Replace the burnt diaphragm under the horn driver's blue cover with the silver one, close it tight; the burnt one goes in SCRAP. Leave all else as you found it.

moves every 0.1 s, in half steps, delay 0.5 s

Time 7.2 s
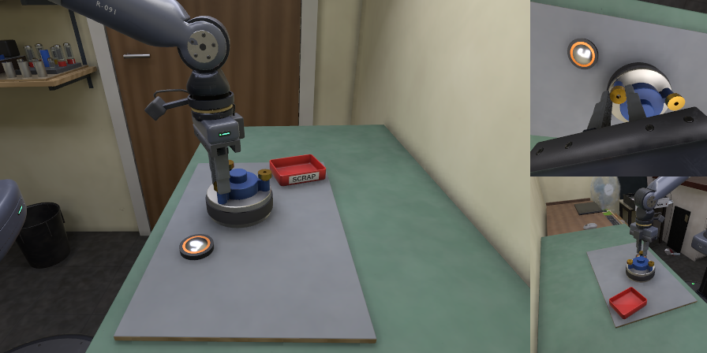C527 R477570376500600500443500582023e406466370

R497496497499396498500
R499496498499394498500
R499496498499396498500
R499496498499394498500
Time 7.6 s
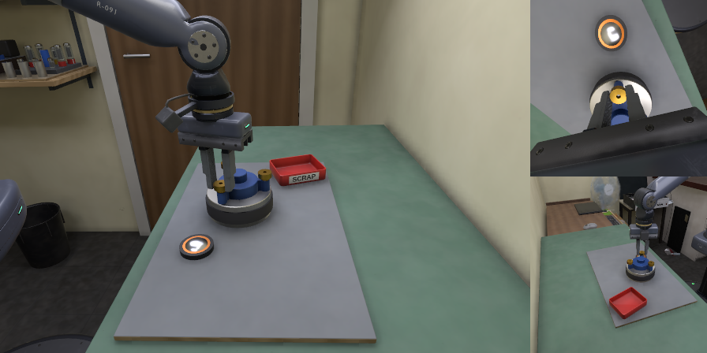C527 R477570376500600501403499526023e407466370

R498496500499394498500
R498496500498406500500
R498496500498422500500
R499496498498452500500
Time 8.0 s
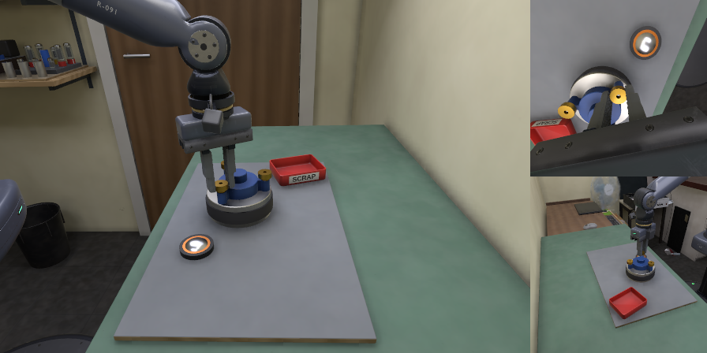C527 R477570376499600501414500450023e407466370

hold
hold
hold
R498496500500504500513
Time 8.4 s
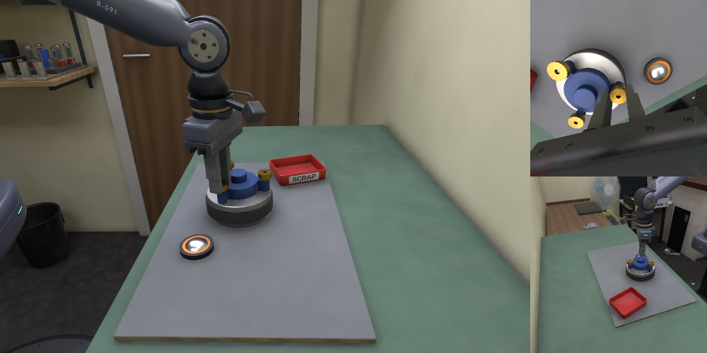C527 R477570376500600500471500404023e407466370

R498496500500512500500
R498496500500538500500
R498498500500564500500
R498500500500586500500
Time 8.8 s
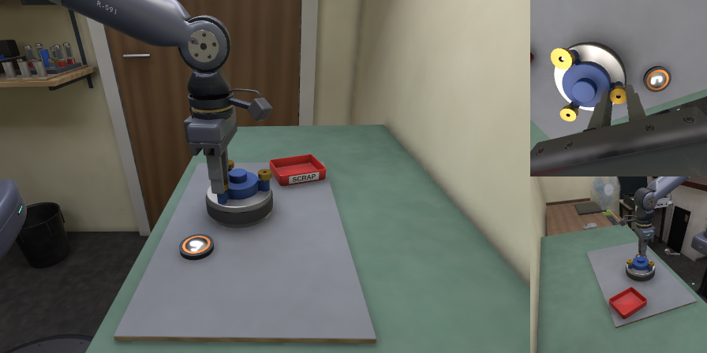C527 R477570376500600500484500401023e407466370

R498500500500600500500
R498500500502606500500
R499498498502608500500
R499498498500608500500
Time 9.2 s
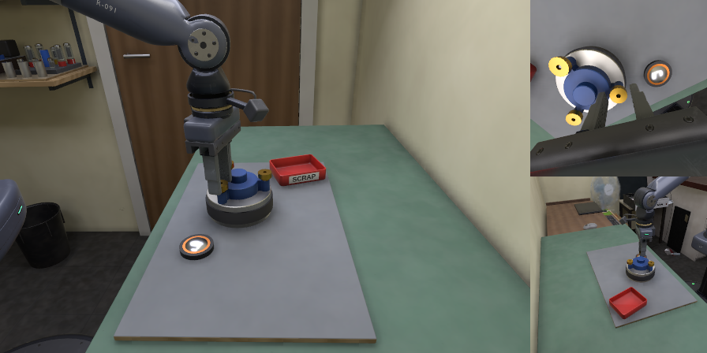C527 R477570376500600500458500409036e406466370

R498500500500608500500
R498500500502606500500
R498498500502608500500
R498498500500608500500
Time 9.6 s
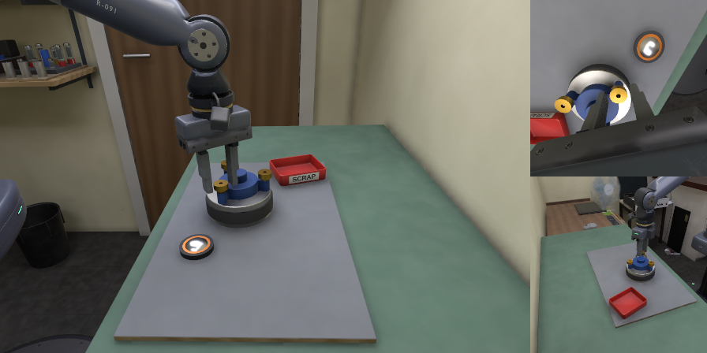C527 R477570376500600500410500456036e406466370

R498500500500606500500
R498500500502608500500
R499500498502608500500
R499498498500606500500
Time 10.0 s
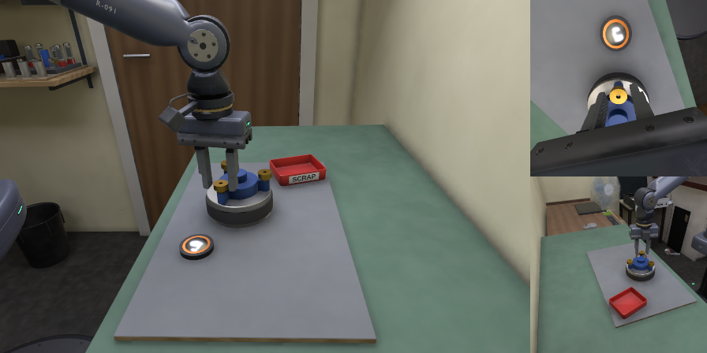C527 R477570376500600500407500536036e406466370

R498498500500606500500
R498498500502606500500
R498500500502608500500
R498500500500608500500
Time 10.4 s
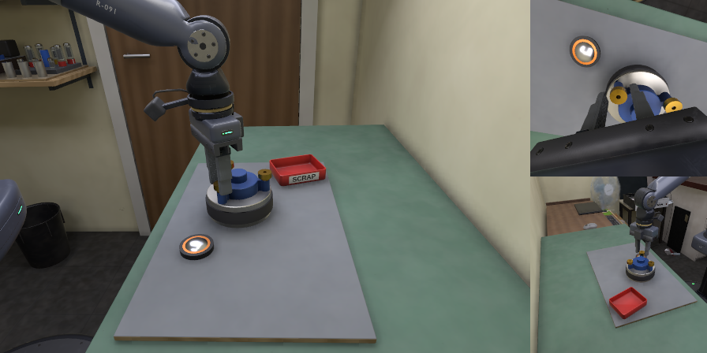C527 R477570376500600500462500593036e406466370

R498500500500608500500
R498498500502608499500
R500498500502604499500
R500498500500596500500
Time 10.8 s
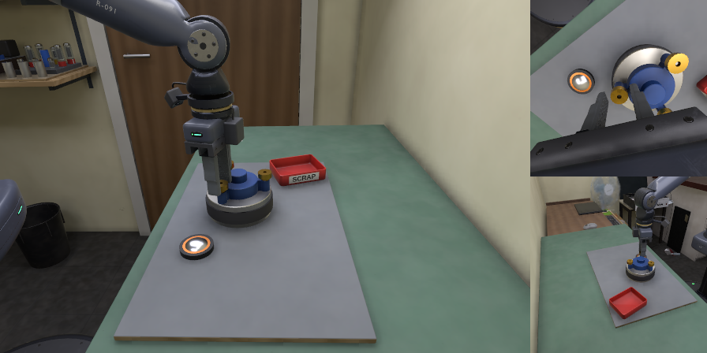C527 R477570376500600500541500591036e406466370

R498500500500580500476
R498500500500544500500
R499498498500504500500
R499498498500466500500
